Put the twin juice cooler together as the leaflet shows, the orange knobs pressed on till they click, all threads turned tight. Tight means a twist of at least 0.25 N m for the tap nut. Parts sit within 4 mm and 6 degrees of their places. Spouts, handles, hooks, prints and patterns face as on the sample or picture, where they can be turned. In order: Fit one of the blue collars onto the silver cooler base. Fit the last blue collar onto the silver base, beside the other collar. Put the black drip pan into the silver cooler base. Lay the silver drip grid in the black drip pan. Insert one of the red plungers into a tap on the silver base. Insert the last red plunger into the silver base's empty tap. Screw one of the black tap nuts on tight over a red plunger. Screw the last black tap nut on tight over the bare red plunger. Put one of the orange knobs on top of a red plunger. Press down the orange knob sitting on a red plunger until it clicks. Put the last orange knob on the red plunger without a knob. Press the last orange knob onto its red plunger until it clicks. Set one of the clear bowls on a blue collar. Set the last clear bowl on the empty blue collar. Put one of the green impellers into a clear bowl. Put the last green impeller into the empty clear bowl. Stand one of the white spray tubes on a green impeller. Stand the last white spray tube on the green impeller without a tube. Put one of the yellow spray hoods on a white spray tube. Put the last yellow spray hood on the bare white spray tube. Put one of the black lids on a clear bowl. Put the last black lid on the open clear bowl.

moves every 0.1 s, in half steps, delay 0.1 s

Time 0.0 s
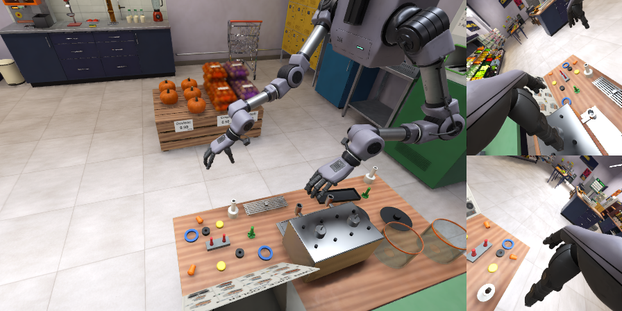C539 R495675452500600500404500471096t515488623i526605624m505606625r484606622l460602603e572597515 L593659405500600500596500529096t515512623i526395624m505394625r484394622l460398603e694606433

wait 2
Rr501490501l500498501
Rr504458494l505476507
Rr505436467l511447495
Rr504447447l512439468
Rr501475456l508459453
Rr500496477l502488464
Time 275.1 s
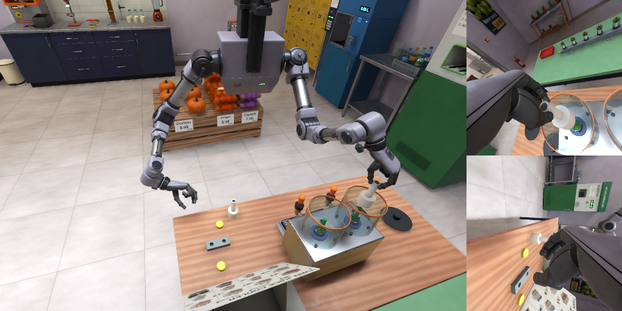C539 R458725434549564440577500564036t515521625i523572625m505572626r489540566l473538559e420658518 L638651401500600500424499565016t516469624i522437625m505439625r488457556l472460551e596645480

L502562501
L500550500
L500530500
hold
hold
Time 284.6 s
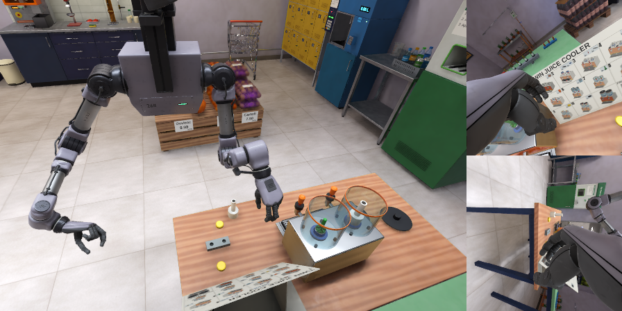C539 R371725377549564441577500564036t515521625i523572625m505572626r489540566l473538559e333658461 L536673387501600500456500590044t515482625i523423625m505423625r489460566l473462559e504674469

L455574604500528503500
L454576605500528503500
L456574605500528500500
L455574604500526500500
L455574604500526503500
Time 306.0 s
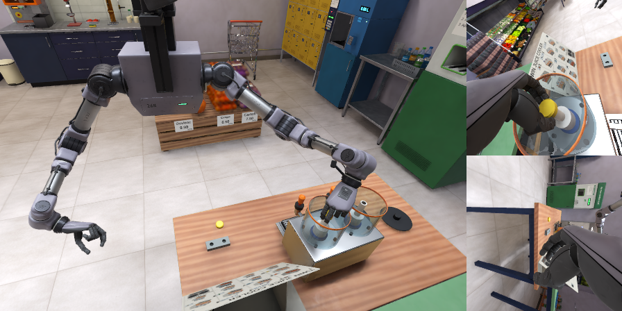C539 R371725377549564441577500564036t515521625i523572625m505572626r489540566l473538559e333658462 L598676387500600500565500576037t515480624i523428625m505429625r488457555l472460551e566634466

Lt500504500m500494500r500501505l501502505
L500492500t500501500i500498500m500497500r500501505l501502506
L500470500t500502500i500497500m500497500r500501505l500502505
L497446503t500505500i501494500m500494500r500501505l500501504
L483432507t500506500i501493500m500493500r500501504l500500503
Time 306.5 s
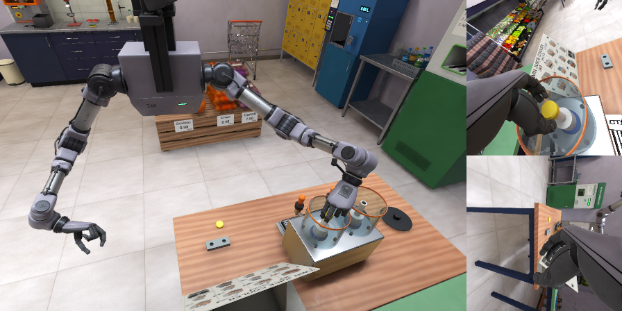C539 R371725377549564441577500564036t515521625i523572625m505572626r489540566l473538559e333658462 L598672387500600500565500576048t515485624i523422625m505422625r488458562l473462557e567633466

L458436514500502500500r500502503
L421464527500506500500r500501502
L391492538499510502500
L375516543500512503500
L377530539500514503500
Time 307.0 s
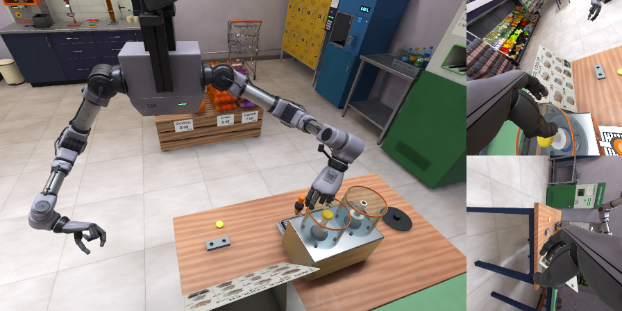C539 R371725377549564441577500564036t515521625i523572625m505572626r489540566l473538559e333658461 L580663393502600500569499572059t515490624i524416625m505416625r489460566l473462559e573628482

L379546536500514503500
L383560534500514503500
L392570533499512502500
L397576530499512502500
L404580531499512502500
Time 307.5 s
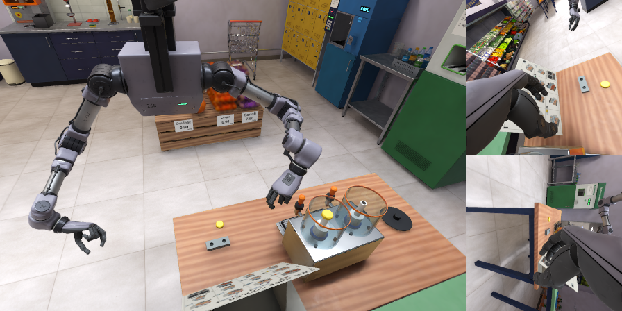C539 R371725377549564441577501564036t515521625i523572625m505572626r489540566l473538559e333658462 L550677402501600500577499564059t515490624i524416625m505416625r489460566l473462559e572630496

L404586531500512503500
L409588532502512501500
L414588532500510500500
L417590534500510500500
L418594537500510500500
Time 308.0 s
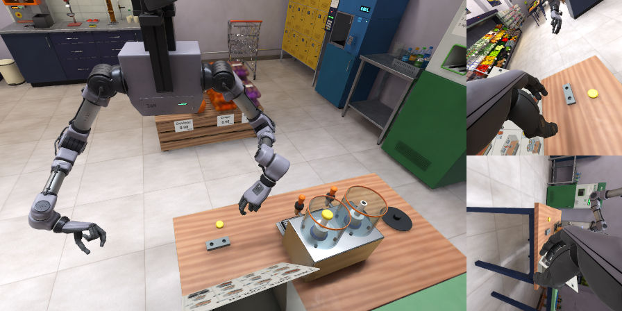C539 R371725377549564440577501564036t515521625i523572625m505572626r489540566l473538559e333658462 L527699410500600500583500556059t515490624i524416625m505416625r489460566l473462559e548658501

L416596539500510500500
L419592538500510500500
L421592540500508500500
L422594541500508500500
L429592539500508500500
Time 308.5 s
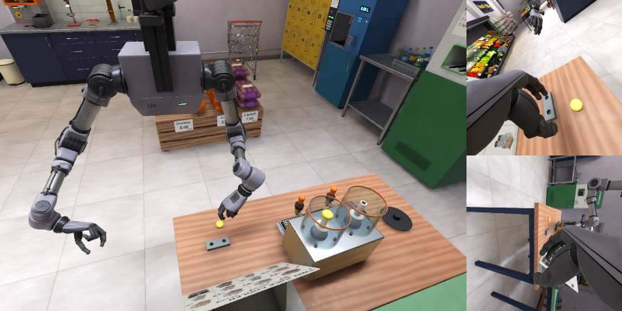C539 R371725377549564441577501564036t515521625i523572625m505572626r489540566l473538559e333658462 L505724421500600500587500549059t515490624i524416625m505416625r489460566l473462559e513673507

L440586535500506500500
L465570520
L484554510
L499526502
L501506498
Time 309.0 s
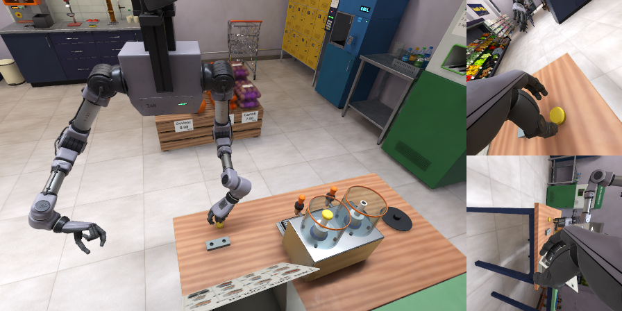C539 R371725377549564440577501564036t515521625i523572625m505572626r489540566l473538559e333658462 L494743427500600500589500546059t515490624i524416625m505416625r489460566l473462559e495674509

hold
L500500500500502500500
hold
hold
L501514498t500497500i500503500m500502500
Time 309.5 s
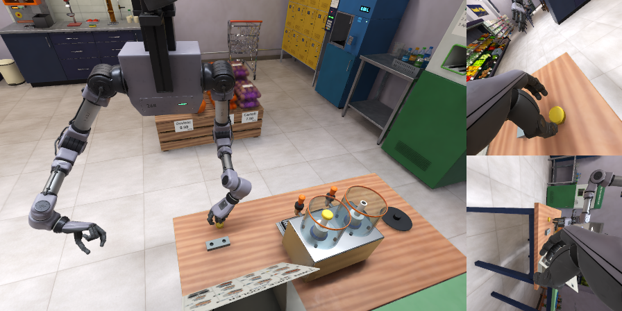C539 R371725377549564441577500564036t515521625i523572625m505572626r489540566l473538559e333658462 L495743427500600500589500545059t515490624i524416625m505416625r489460566l473462559e495674509

L503530500t500494500i499505500m500505500
L503538500i499505500
L502538501500500497500t500495500i500505500m500505500
L500530500t500496500i500505500m500504500
L498524499t500496500i500505500m500504500
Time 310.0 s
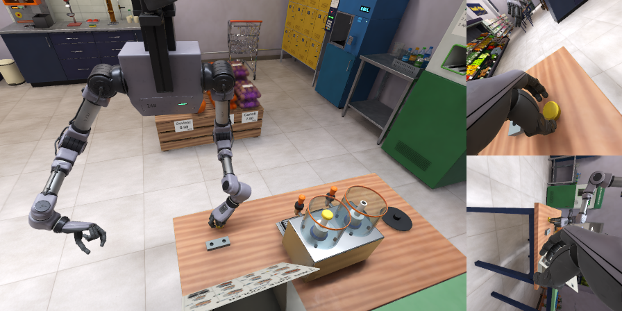C539 R371725377549564440577500564036t515521625i523572625m505572626r489540566l473538559e333658462 L495751427501600500589499545047t515484624i523422625m505421625r489460566l473462559e496675506

L500514500t500496500i500504500m500504500
L502510501t500496500i500504500m500504500
Li500504500m500504500
L500502500t500496500i500504500m500504500
Lt500501500i500499500m500504500
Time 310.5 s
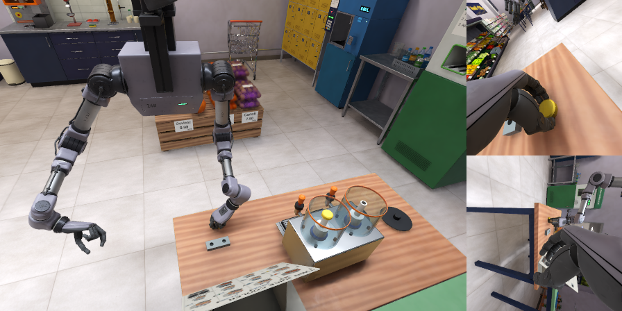C539 R371725377549564441577500564036t515521625i523572625m505572626r489540566l473538559e333658462 L495754427501600500589499545037t515480624i523428625m505428625r489460566l473462559e495675505

Lm500504500
Lt500496500i500502500m500501500
Lt501487498i499506499m500503499r500500498l500500498
Lt501485497i499507499r500500497
Lt501489498l500500497
L500496500t501487497i499507498m500506498r500500497
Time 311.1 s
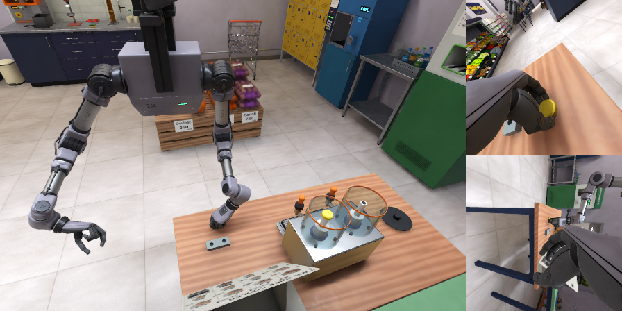C539 R371725377549564441577500564036t515521625i523572625m505572626r489540566l473538559e333658462 L495754427501600500589499545034t515478624i523428625m505429625r489460564l473462558e495675505

L501476498502498501500t502486497i499508498m500507498r500500497l500500498
L507450495502494501500t502485497i499509499m500508498l500500498
L522428484500480500500i499509499r500500497l500500498
L539416470500464500500t502484496l500500498
L555406461500450500500t502481495i499510497m500508497r500499497l500499498
